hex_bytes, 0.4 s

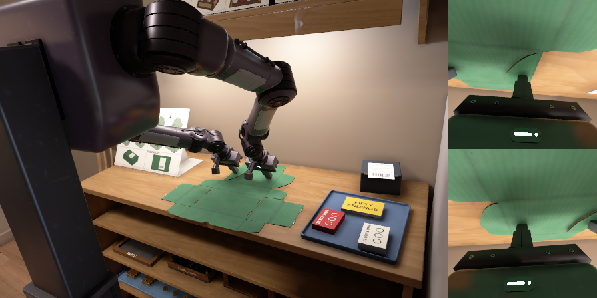R 112 548 1110, 29 82 49, -87 0 50, 0. L -17 546 1187, 29 81 50, -87 1 50, 0. Base. Camera 1368, -4 35 94, 99 12 0

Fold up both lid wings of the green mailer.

78C5937608167F7819F458267FD830800800800FF9800800800
